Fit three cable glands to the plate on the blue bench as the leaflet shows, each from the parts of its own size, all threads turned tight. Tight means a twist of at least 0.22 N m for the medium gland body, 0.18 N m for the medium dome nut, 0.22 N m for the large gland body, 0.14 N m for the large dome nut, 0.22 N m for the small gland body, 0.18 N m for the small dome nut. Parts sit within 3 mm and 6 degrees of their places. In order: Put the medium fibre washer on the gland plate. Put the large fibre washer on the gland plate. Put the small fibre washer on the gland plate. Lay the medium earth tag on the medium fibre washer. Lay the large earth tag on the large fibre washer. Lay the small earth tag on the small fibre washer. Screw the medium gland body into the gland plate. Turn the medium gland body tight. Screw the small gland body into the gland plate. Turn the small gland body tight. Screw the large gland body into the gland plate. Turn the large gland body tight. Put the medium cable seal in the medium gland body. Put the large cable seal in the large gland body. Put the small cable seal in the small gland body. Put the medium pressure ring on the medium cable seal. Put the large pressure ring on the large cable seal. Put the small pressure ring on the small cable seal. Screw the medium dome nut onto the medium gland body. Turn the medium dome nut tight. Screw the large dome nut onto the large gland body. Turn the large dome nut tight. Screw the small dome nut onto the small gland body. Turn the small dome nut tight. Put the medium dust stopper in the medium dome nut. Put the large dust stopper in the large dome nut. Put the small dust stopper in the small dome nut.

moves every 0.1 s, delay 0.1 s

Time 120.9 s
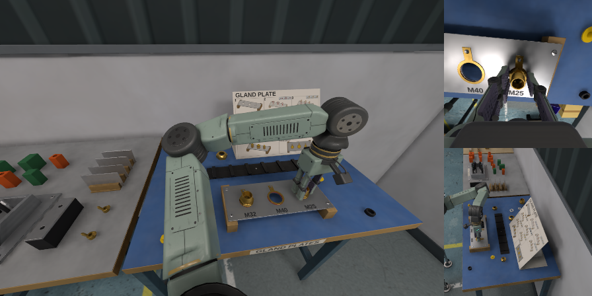C536 R563595325500600500598500522031e475556329

R500500500500509500500e500497499
R500500500500526500490e499493497
R500500500500533500500
R500500500500526500500
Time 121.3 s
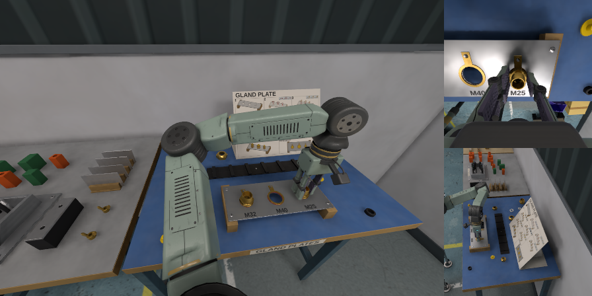C536 R563595325500600500600500499031e475555329

R500500500500515500500
hold
hold
hold
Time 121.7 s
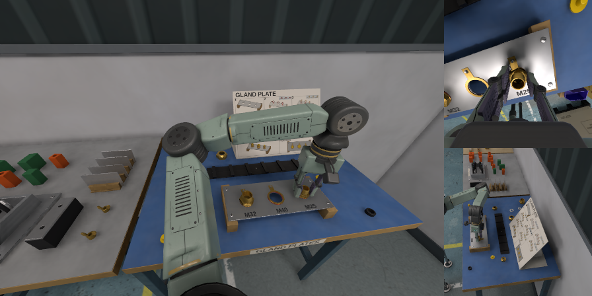C536 R563595325500600499598500482031e476556329

R500500500500502500510
R500500500500502500507
hold
hold
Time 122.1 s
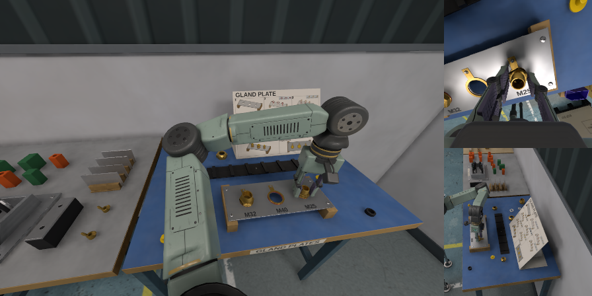C536 R563595325500600499598500481038e476556329

R500489500
R500470500
R500457500
R500456499
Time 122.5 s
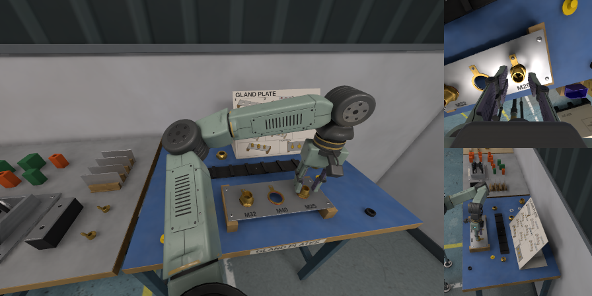C536 R563585326500600500598500480038e477551328

R500466500
R500483500
hold
hold
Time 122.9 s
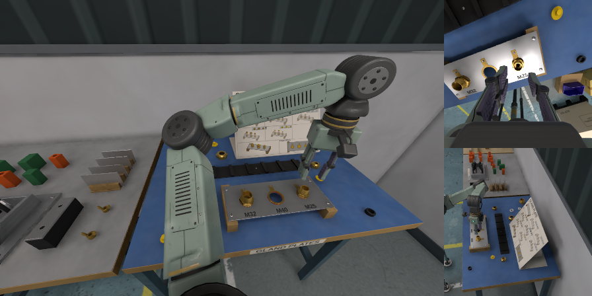C536 R563576325500600499598500480038e479547327

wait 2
B502498500
B509490500
B519480501
B527472502
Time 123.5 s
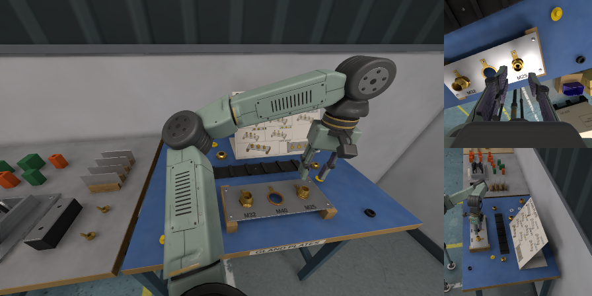C536 R563575326500600500598500480038e480547329

B528471502
B524474501
B516482500
hold
